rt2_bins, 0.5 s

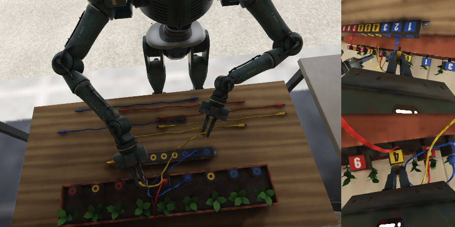R 678 -196 975, 83 22 -51, -26 97 0, 11. L 515 69 946, 77 -41 -50, 47 88 0, 11. Base. Camera 754 -61 1729, -40 0 -92, 9 100 -4

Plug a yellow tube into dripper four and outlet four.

0 130 129 145 130 117 128 254 128 128 128 128 128 128 255 128 128 128
